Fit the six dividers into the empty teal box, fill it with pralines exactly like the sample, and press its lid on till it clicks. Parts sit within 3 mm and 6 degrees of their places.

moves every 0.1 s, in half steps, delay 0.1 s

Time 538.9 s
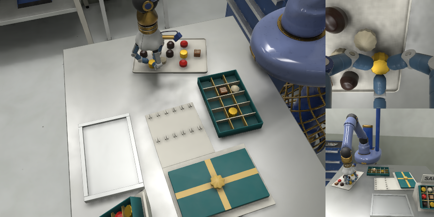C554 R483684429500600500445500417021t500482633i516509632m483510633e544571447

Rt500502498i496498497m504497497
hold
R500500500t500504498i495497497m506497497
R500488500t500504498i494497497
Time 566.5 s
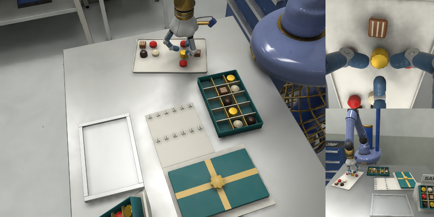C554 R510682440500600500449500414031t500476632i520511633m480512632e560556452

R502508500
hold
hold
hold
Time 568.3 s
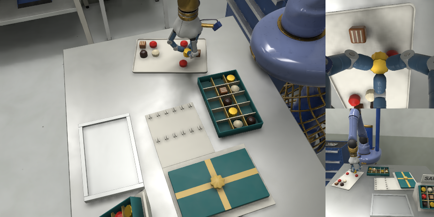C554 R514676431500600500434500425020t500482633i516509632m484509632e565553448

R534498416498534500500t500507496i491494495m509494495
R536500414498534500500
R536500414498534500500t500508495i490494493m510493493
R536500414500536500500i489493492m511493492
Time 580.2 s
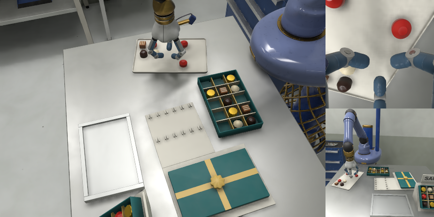C554 R495678434503600500484500401031t500476633i521512632m480512632e552563454

R428500568500496502500
R436500562502496504500
R446500552502496504500
R462502534500496504500
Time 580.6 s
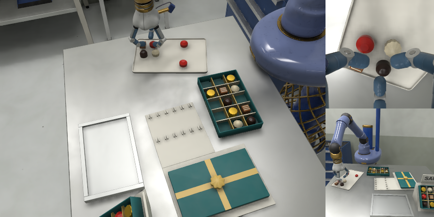C554 R479678448502600500488500401031t500476633i521512632m480512632e545571461

R476504520
R490502510
hold
hold
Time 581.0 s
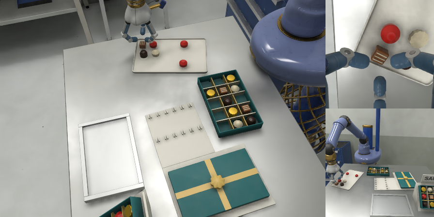C554 R473679453500600500490500401031t500476633i521512632m480512632e543575464

hold
R500516498500498500500
R500530496
R500528496500498500500
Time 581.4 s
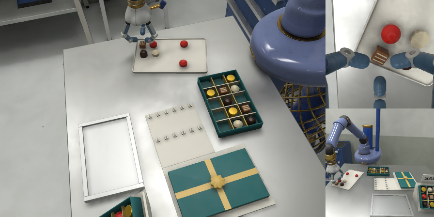C554 R473680453500600500490500400031t500476633i521512632m480512632e542575464

R500518498
hold
R500502500
hold
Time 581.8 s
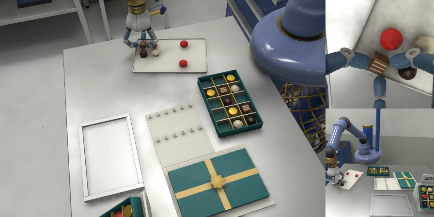C554 R473684453500600500491500400031t500476633i521512632m480512632e541577464

hold
Rt500506500i496498500m504497500
hold
Ri496498500m504497500
Rt500503500i496497500m504498500
Rt500500499i498498499m503499498
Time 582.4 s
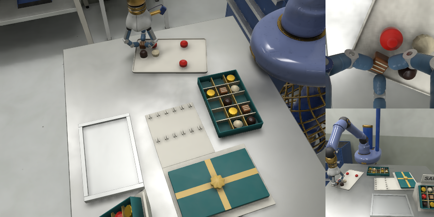C554 R473684453500600500491500400023t500482633i518510633m483510633e541577464

Rt500502498i495497497m505497496
R500494500
R500482500t500503498i494498496m506497496
R504470496500504500500i494497496
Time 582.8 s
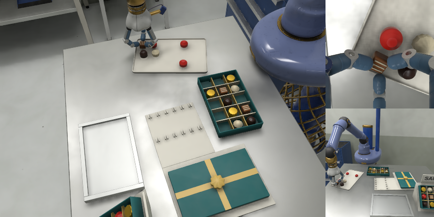C554 R473684453500600500491500400023t500481632i518510633m483509633e541577464

R510462488500510500500t500504497i493497495m507497495
R520462472498516502500i492497495m508496495
R534474452498524502500
R546486436498528502500t500506497i491496494m509495494
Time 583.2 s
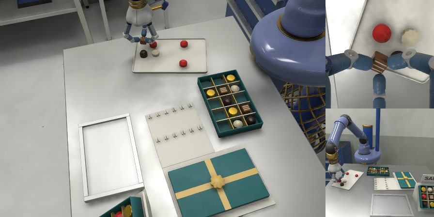C554 R475677450499600499484499401023t500481632i518510632m483509632e545571462

R554494424496530502500i490495494m510495494
R558498418496530502500t500507496i489495493m511494493
R558500418496530502500
R558500418494530502500i488494492m512494492
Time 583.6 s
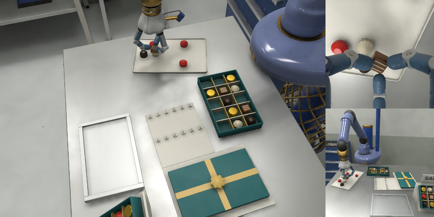C554 R486675434497600498463497407023t500481632i517510632m483509632e552563454

R558498418494528500500
R560500418494528500500
R560500416494530500500
R558500416496530500500
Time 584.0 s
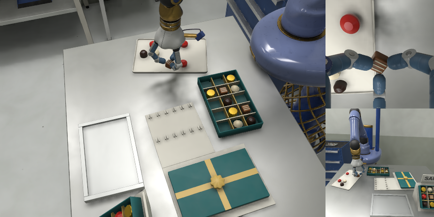C554 R499675416494600495443493418022t500481632i517510632m483509632e558557444

R558500418496528500500
R558500418494528500500
R558498416492530500500
R558498418494530500500
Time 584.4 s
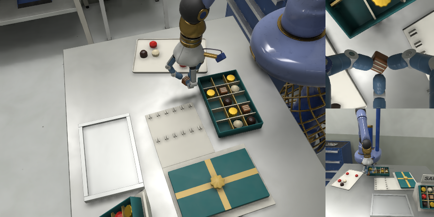C554 R512675398492599493426490433022t500481632i517510632m483509632e565554434

R560500416494530500500
R560500418494528500500
R560500418494528500500
R554500424492530500500
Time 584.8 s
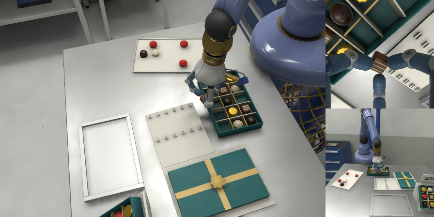C554 R525675380490599491413487452022t500481632i517510632m483509632e572553425

R548500432492530500500
R536502450494526500500
R524508466494520500500
R514510480496512500500
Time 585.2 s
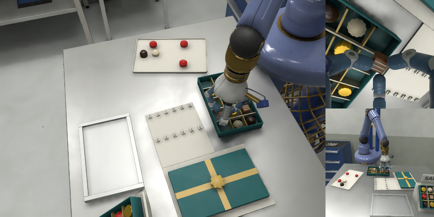C554 R535675366488599489405485472022t500481632i517510632m483509632e578554416

hold
hold
hold
R498518502
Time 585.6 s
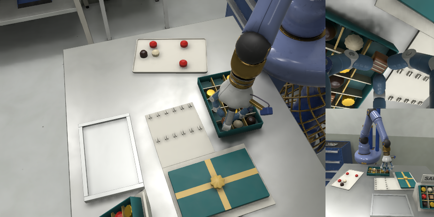C554 R537677363487598488404485477022t500481632i517510632m483509632e579554414

R498534502
R498532500500502500500
R500516500
R500506500
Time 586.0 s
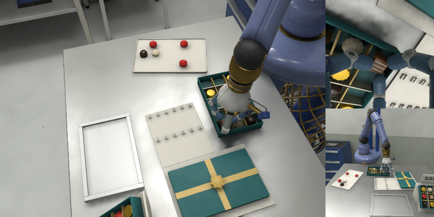C554 R537682363487599488404485478022t500481632i517510632m483509632e577557412

hold
hold
Rt500504498i493497496m506497497
Rt500501500i499500500m501500500
Rt500499500i501500500m499500500
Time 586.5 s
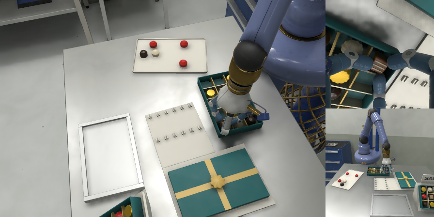C554 R537683363487599488404485478023t500481632i517510632m483509632e576557411

Rt500498500i502501500m499501500
hold
Ri501500500
hold
